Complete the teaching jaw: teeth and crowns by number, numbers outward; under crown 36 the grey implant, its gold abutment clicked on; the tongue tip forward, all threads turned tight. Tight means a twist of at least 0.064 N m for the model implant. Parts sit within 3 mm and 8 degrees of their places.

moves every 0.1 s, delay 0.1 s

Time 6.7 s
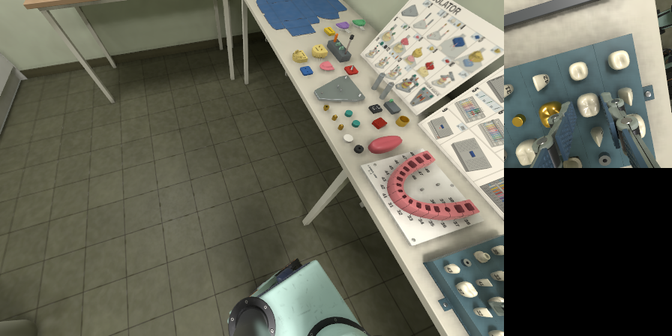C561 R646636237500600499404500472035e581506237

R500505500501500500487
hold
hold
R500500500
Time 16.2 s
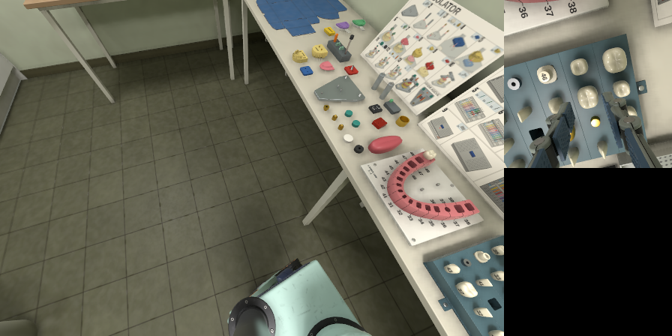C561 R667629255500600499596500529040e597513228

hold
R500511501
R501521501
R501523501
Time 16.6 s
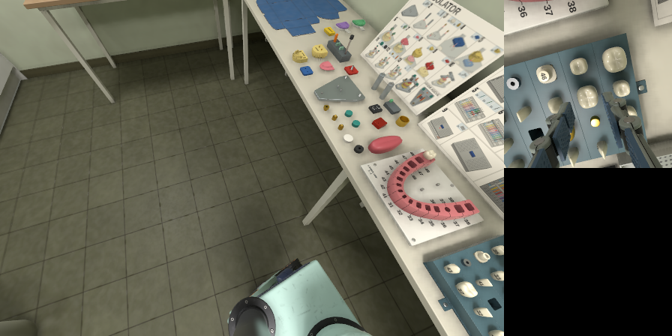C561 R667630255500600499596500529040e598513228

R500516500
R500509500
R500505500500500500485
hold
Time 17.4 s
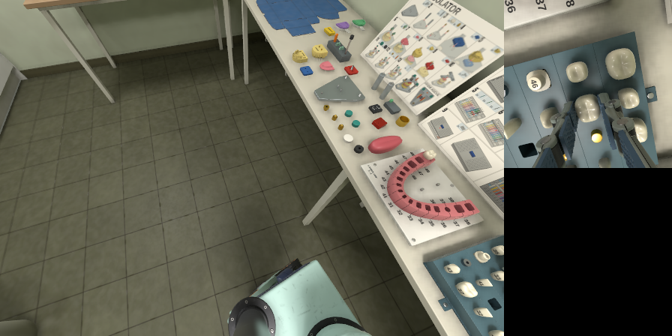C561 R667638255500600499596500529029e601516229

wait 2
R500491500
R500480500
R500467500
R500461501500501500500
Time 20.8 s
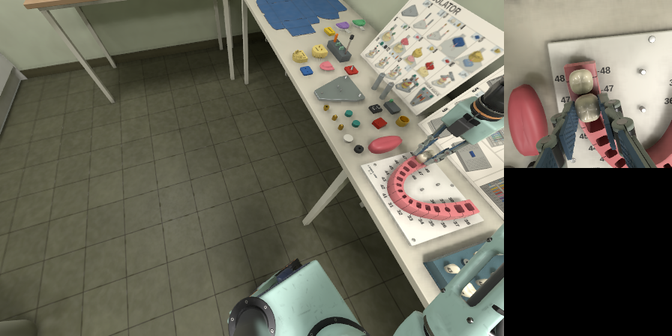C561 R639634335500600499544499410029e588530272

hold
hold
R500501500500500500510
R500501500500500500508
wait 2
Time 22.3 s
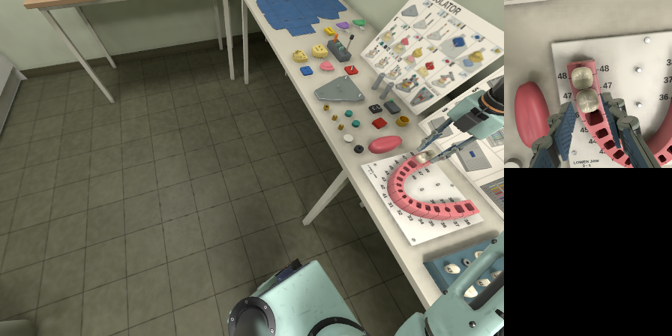C561 R639627335500600500544500410035e587528270

R506492465499481500500
R509495451500473500500
R511498442500468501500
R511499440500466501500
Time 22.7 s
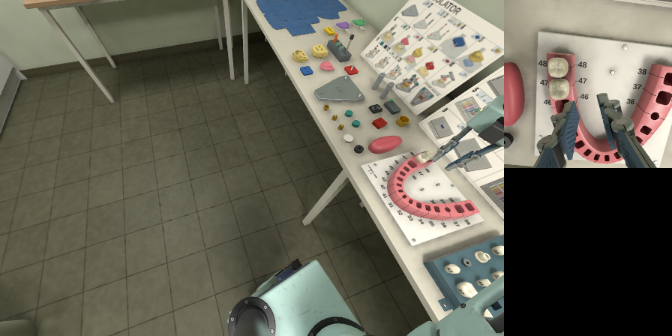C561 R642623321500600499566500425028e587520260

R511500440500466500500
R511499440500466500500
R511501439499465500500
R511503439499466500500
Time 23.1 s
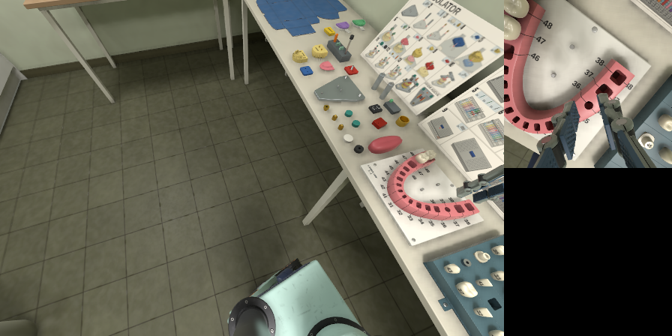C561 R646622295500600500594500466028e587511244

R511506441499467500500
R510509445499469500500
R507513460499476500500
R505514475500485500500
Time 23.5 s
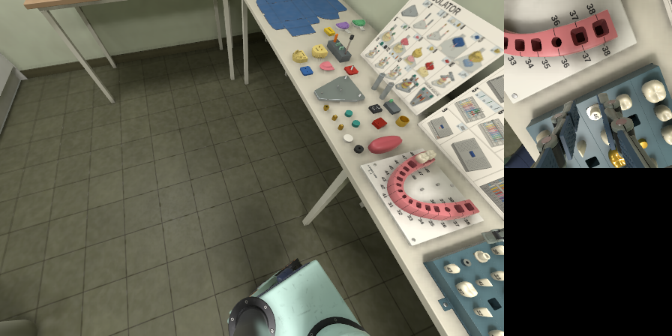C561 R651625270500600500599500515028e587507231

R502509490500493500500
R500503497
R500500500499500500500
hold
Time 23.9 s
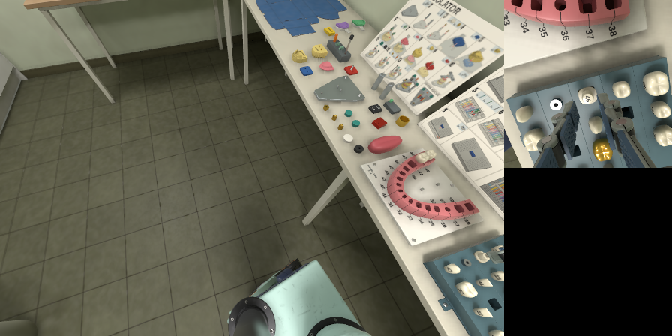C561 R652629263500600500596500529028e589508228

hold
R500511500
R500521500
R500522501
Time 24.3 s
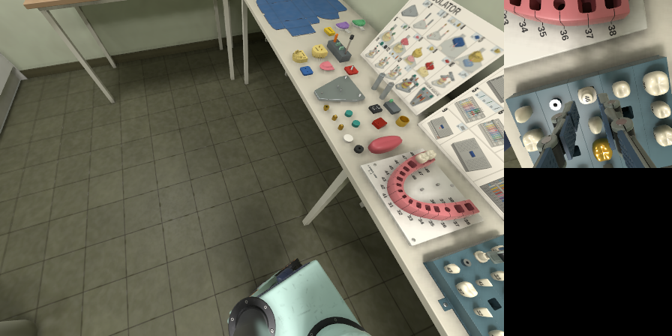C561 R652630263500600499596500529028e590508229

R500516501
R500510500
R500506500500500500484
hold
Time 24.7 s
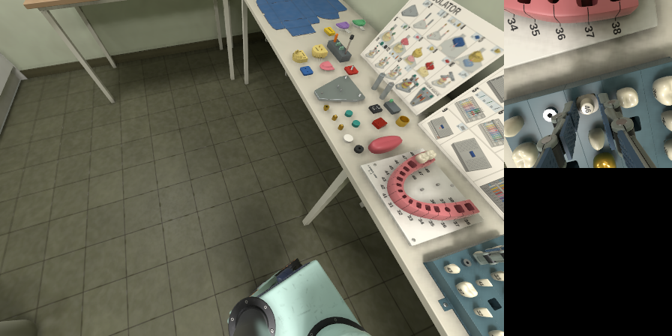C561 R652638263500600499596500528028e594511230

hold
hold
hold
hold
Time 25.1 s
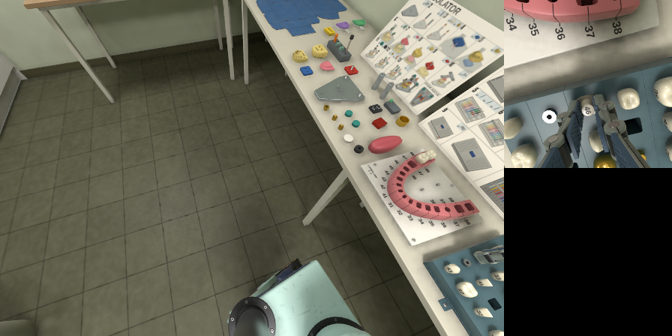C561 R652639263500600499596501528017e594511231

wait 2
R500490500
R500480500
R500468500
R500461501
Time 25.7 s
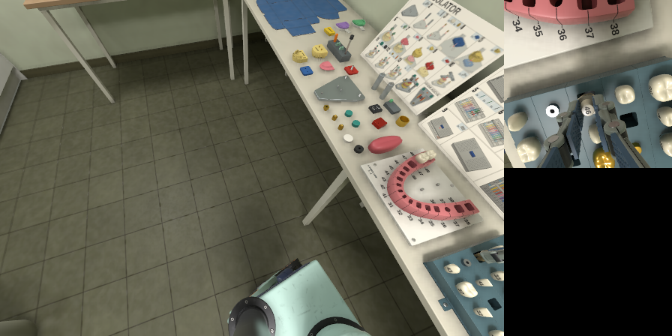C561 R652633263500600499596500528017e592510230

R498461507500504500500
R495468516500509500500
R490479533500518500500
R486489547500526500500
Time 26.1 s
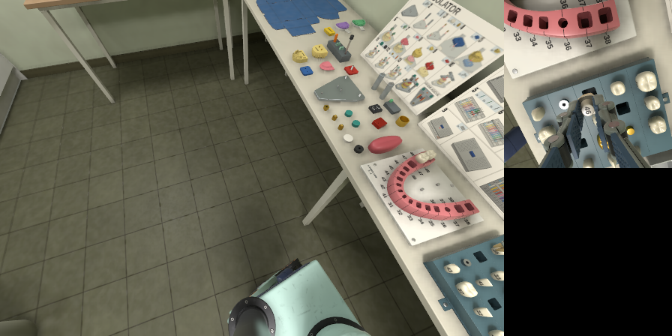C561 R651617268500600499598500519017e584505229

R484496555500530500500
R483500556500531500500
R483501557501531500500
R482501558501531500500
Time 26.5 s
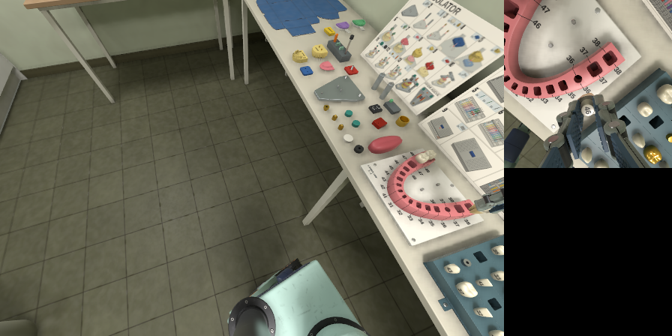C561 R644616291500600499597500475017e583507239

R483501557501532500500e497512534
R483503556501532500500
R483505555501531500500
R485507552500529499500
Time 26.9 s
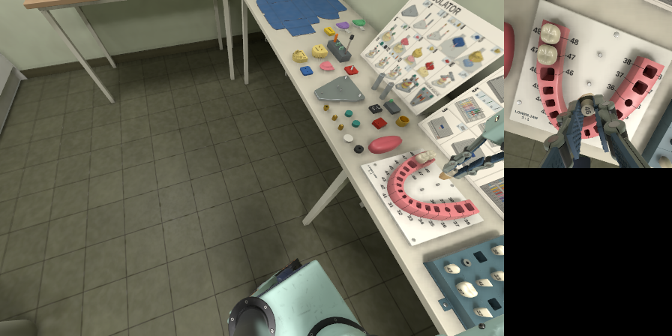C561 R636617316500600499575500434017e583513253

R489510538500521499500
R493511524501513500500
R498506510502507500500
hold
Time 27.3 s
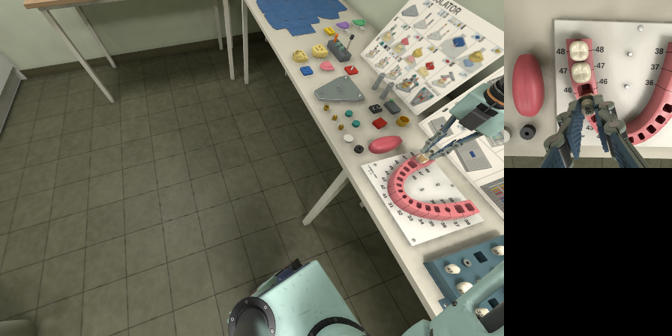C561 R632621330500600499554499416017e582520265

R499500500500500500500
hold
hold
R500511500
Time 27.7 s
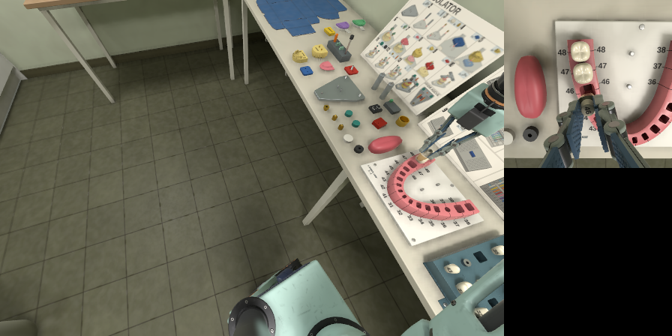C561 R632621331500600499553499415017e582520265

R500522500499500501500
R500528500
R501525500
R500520500501500500500
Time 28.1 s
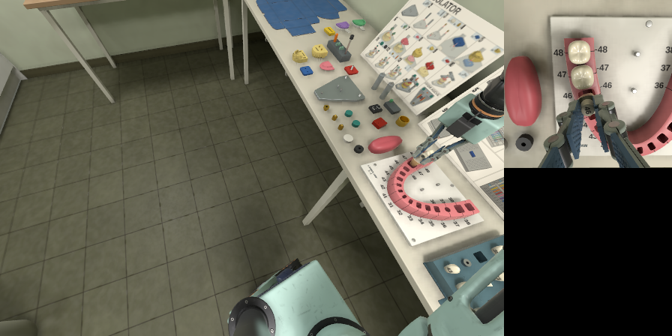C561 R632630331499600498553499415017e584523267

R500514500
R500509500
R500506500
hold
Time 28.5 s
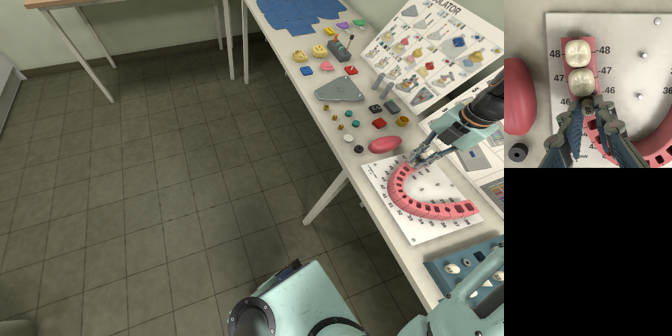C561 R632636331499600499553500415017e585525269

hold
R500501500500500500510
R500501500500500500508
hold
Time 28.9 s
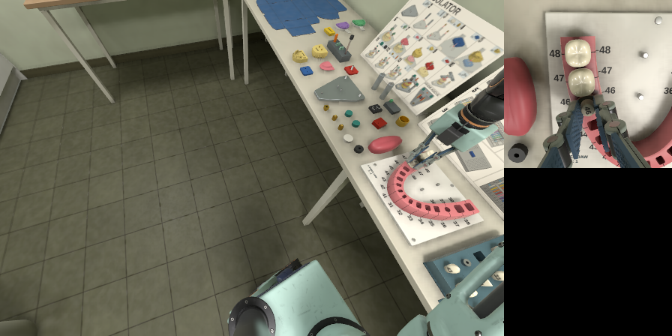C561 R632636331499600499553500415021e585525269

hold
R501500500
R501494500
R500486500
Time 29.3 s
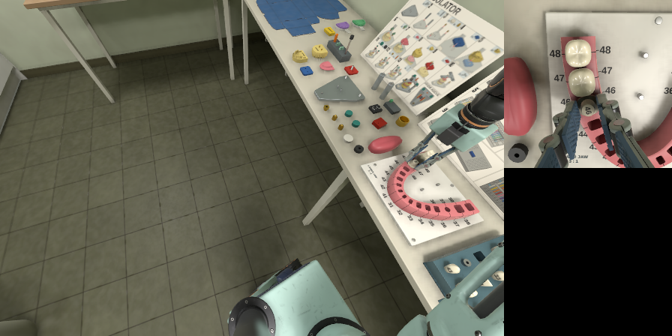C561 R632636331499600499553500415025e585525269

R500477500
R500473498500499500516
R503477492500496500500
R506485481500492500500
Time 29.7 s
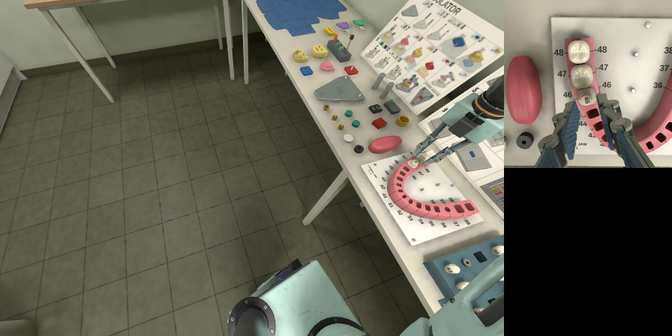C561 R632626330499600499554500416030e584522266

R511492463500485500500
R516496447500479500500
R519497438500475500500
R519499437500474500500
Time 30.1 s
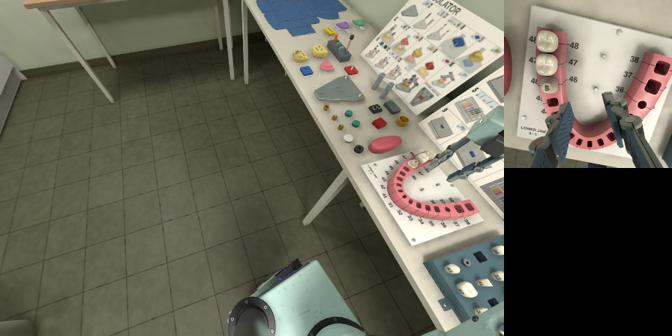C561 R637623312500600499573500432041e584515256

R519500437499473500500
R519500436499473500500
R519499436500473500500
R519500437500474500500
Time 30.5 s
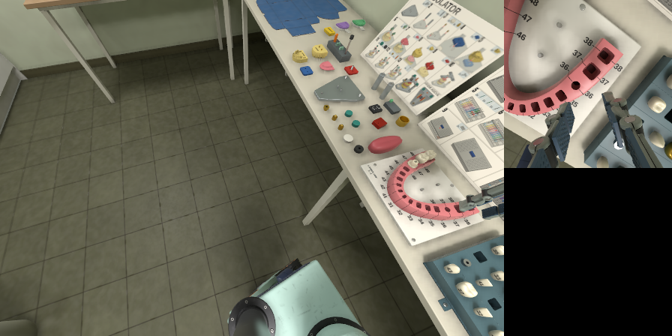C561 R645622285500600500594500466041e585509241

R519501436499473500500
R519503437499473500500
R519506438499474500500
R518509441499476500500
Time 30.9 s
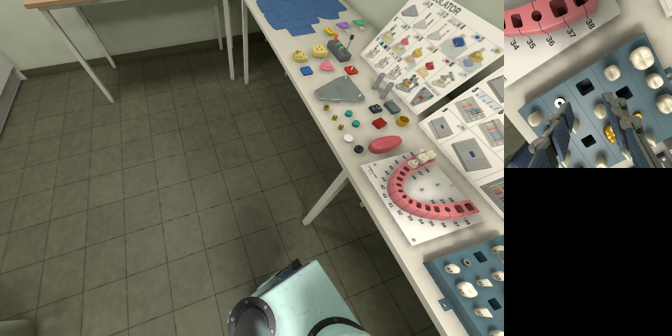C561 R654623257500600500600500505041e586506228

R513512456499482500500
R508514474500488500500
R503510489
hold
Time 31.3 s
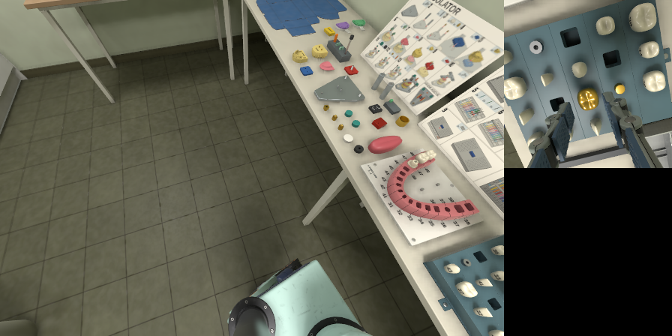C561 R659629241499600500596501528041e590507221

R500499500499500499500
hold
R500502501
R500511500
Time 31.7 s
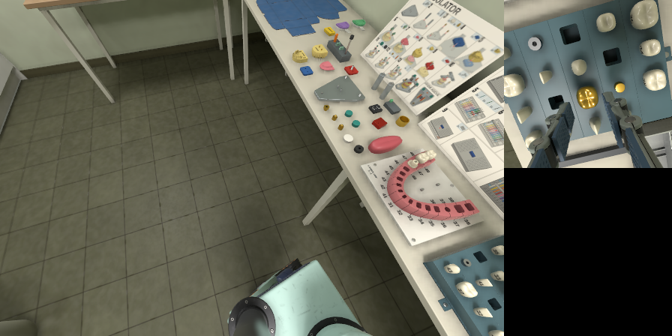C561 R659629241500600499596500528041e590507221

R500520500
R500522500
R500517501
R500510500
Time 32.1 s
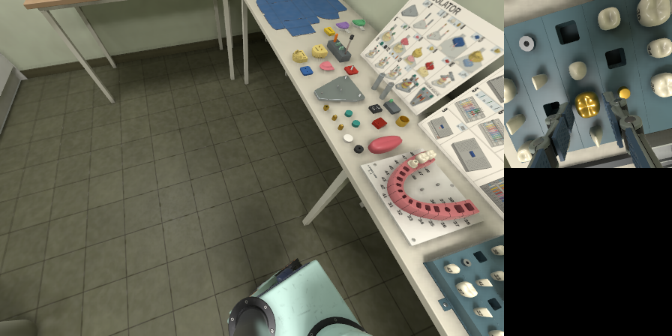C561 R659636241500600499596500528041e593510221

R500505500500500500484
hold
hold
R500500500
